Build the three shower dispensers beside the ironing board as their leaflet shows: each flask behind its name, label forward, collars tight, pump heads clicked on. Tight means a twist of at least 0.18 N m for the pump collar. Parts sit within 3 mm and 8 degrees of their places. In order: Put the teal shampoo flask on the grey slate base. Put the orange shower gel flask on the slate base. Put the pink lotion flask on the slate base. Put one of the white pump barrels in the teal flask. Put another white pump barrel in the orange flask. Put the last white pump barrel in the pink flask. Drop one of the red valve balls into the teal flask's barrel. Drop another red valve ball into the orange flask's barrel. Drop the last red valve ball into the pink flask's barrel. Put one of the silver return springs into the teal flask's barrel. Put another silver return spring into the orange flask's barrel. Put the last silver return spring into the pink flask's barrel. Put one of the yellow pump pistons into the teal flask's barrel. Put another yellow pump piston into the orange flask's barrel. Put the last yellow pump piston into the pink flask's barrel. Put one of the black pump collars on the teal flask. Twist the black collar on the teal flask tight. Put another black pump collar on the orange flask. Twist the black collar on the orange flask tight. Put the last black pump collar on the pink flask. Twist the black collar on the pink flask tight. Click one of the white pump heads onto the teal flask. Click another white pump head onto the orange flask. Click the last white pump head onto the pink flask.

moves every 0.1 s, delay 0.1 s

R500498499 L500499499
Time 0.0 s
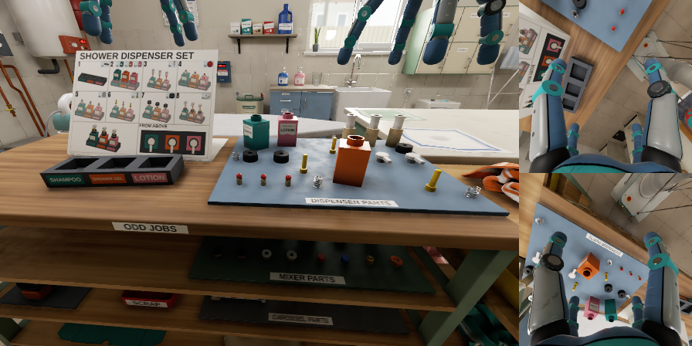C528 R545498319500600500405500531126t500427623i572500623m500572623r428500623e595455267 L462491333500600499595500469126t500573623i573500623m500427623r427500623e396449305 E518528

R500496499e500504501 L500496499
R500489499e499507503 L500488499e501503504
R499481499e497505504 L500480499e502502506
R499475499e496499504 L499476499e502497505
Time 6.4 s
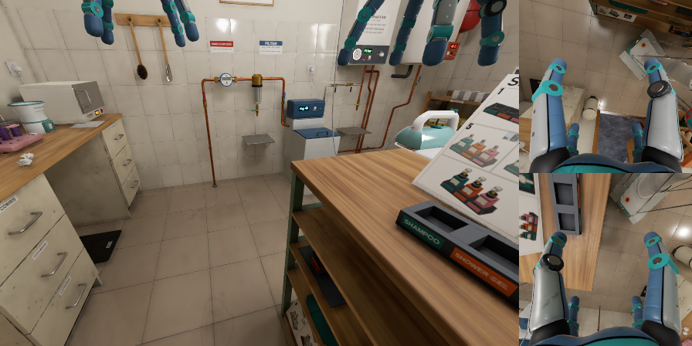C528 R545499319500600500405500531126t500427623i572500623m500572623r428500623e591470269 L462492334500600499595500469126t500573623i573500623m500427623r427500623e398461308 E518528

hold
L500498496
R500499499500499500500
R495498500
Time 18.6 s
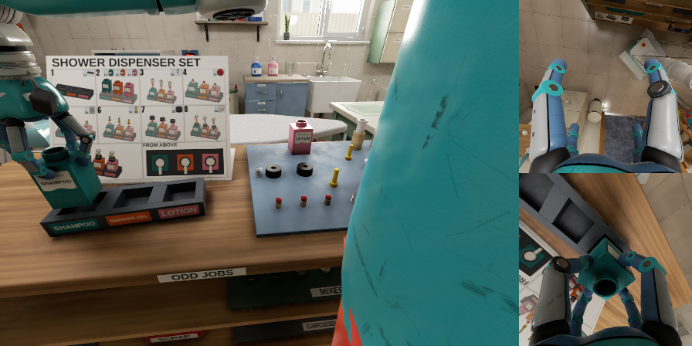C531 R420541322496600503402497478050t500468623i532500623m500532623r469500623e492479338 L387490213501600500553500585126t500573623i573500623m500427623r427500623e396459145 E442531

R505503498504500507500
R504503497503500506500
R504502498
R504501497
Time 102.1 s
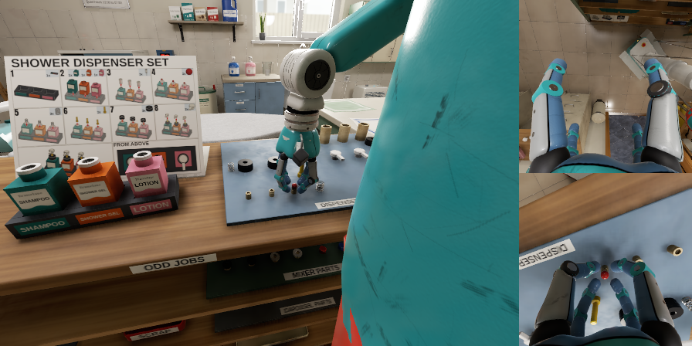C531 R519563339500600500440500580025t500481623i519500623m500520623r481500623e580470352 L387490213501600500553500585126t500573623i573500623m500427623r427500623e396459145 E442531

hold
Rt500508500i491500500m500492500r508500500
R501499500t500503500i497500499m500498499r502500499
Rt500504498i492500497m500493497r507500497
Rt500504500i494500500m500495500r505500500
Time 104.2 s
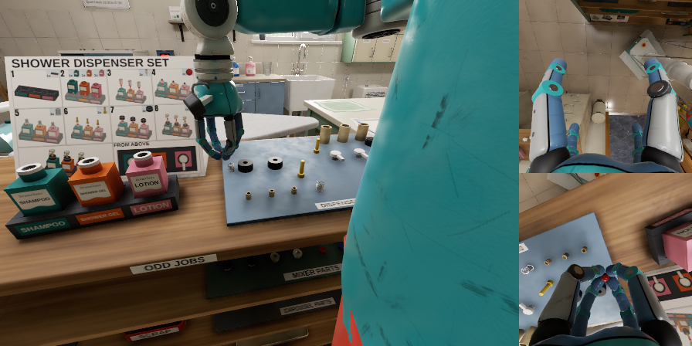C531 R476540337500600500439500580009t500489622i510500623m500511622r488500622e545485358 L387490213501600500553500585126t500573623i573500623m500427623r427500623e396459145 E442531

R440476496
R442477496
R452484496t500503499i495500497
R466496497r504500498
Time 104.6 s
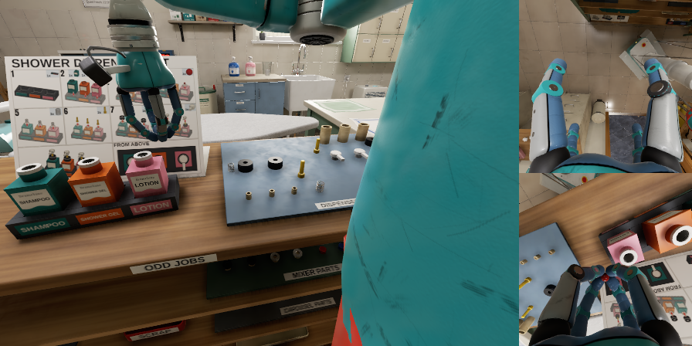C531 R452532335501600500439500580009t500489622i510500623m500511622r488500622e521485354 L387490213501600500553500585126t500573623i573500623m500427623r427500623e396459145 E442531

R481503498i494500497m500496498r505500498
R493501499
hold
hold
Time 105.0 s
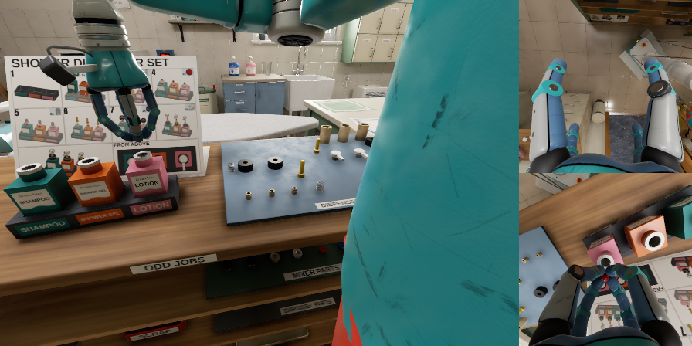C531 R446533335500600500439500580008t500489622i510500623m500511622r488500622e516486352 L387490213501600500553500585126t500573623i573500623m500427623r427500623e396459145 E442531

R501499500
R501503500
R501510499
R501514498
R501514499
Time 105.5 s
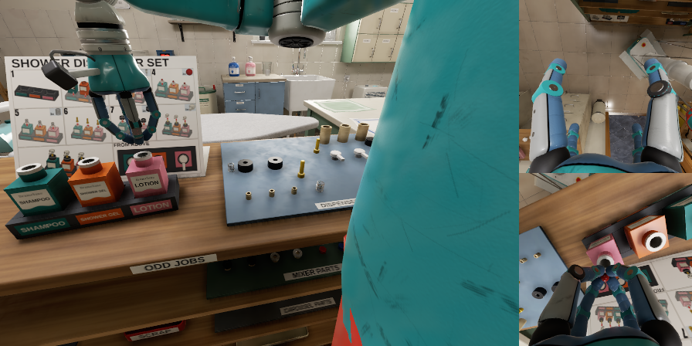C531 R446536335500600500439500580008t500489622i510500623m500511622r488500622e517488352 L387490213501600500553500585126t500573623i573500623m500427623r427500623e396459145 E442531

R500510499
hold
hold
hold
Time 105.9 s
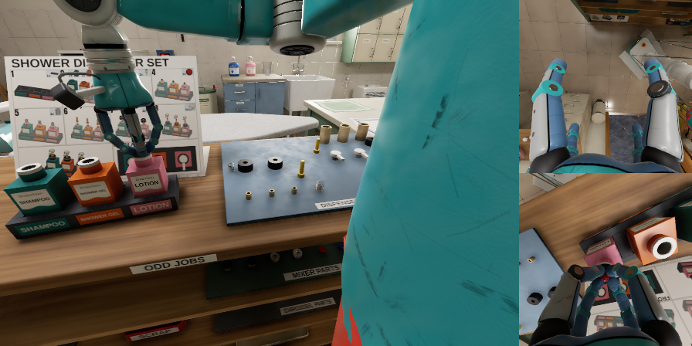C531 R446540334500600500439500580008t500489622i510500623m500511622r488500622e517490351 L387490213501600500553500585126t500573623i573500623m500427623r427500623e396459145 E442531

Rt500502499i497500499m500498499r502500499
R501498500t500501500i499500500m500499500r501500500
Rt500498500i501500500m500502500r498500500
Rt500497500i503500500m500503500r497500500
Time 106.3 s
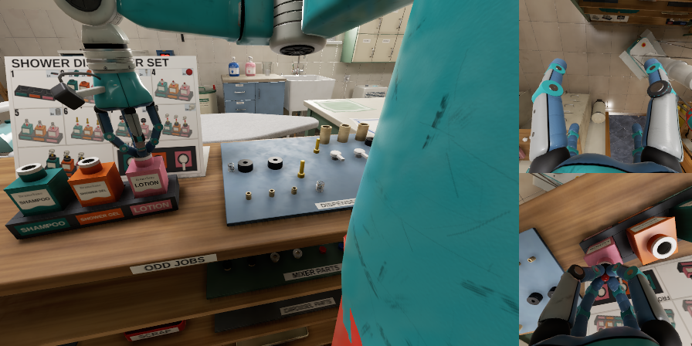C531 R446540335500600500439500580010t500488623i511500623m500512622r488500623e517489352 L387490213501600500553500585126t500573623i573500623m500427623r427500623e396459145 E442531

Rt500496500i504500500m500504500r496500500
Rt500492500i509500500m500508500r492500500
Rt500493500i509500500
Rt500495500m500506501
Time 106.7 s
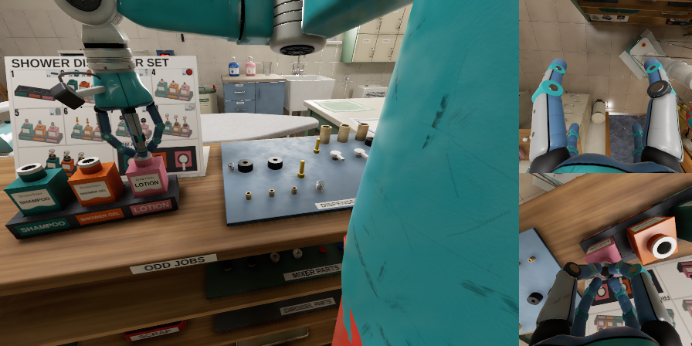C531 R446540335500600500439500580024t500481623i518500623m500518622r481500622e517489352 L387490213501600500553500585126t500573623i573500623m500427623r427500623e396459145 E442531

hold
Rr499500501
R502492500
R505481500t500499500
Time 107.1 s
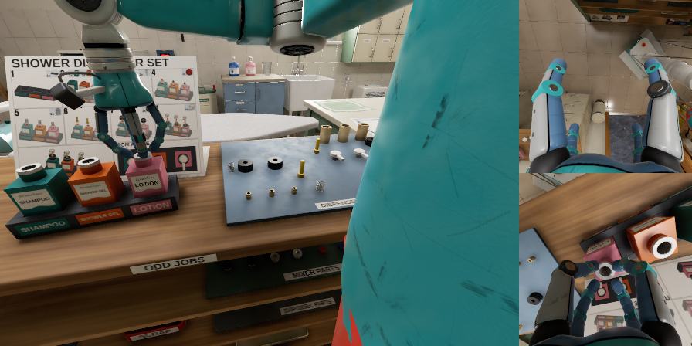C531 R446539335500600500439500580029t500479623i521500623m500521623r479500623e517489352 L387490213501600500553500585126t500573623i573500623m500427623r427500623e396459145 E442531

R517477500
R534484502500499500500
R548496504500498500500e544491514
R555508505500497500500
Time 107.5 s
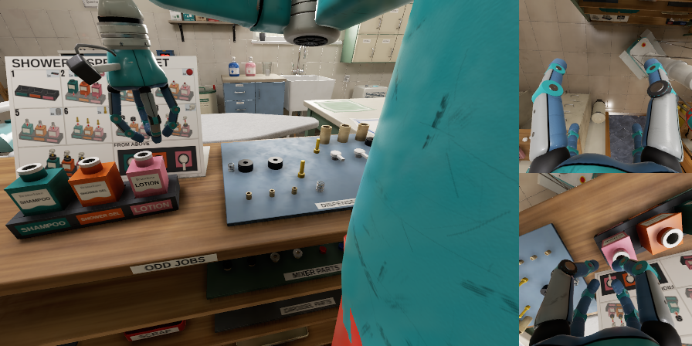C531 R459533336500600500438499579030t500478623i521500623m500521623r479500623e529485356 L387490213501600500553500585126t500573623i573500623m500427623r427500623e396459145 E442531

R558514504500496500500
R558515504500496500500
R558514505500496499500
R558514505500496499500
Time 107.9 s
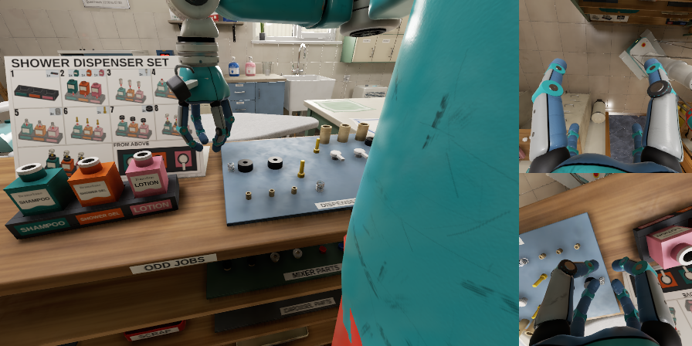C531 R487540338500600501433500574030t500478623i521500623m500521623r479500623e553481358 L387490213501600500553500585126t500573623i573500623m500427623r427500623e396459145 E442531

R559513504500496500500
R559512504500496500500
R559512505499496500500
R559512505499497500500
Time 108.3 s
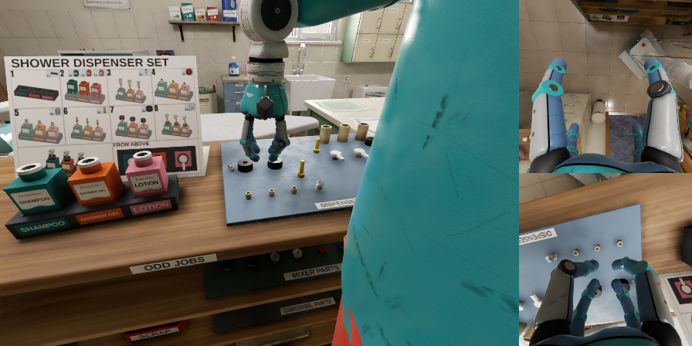C531 R509545340499600500429499571030t500478623i521500623m500521623r479500623e576466353 L387490213501600500553500585126t500573623i573500623m500427623r427500623e396459145 E442531

R556511504500497499500
R551512504500497499500
R541513503500498500500
R528515502
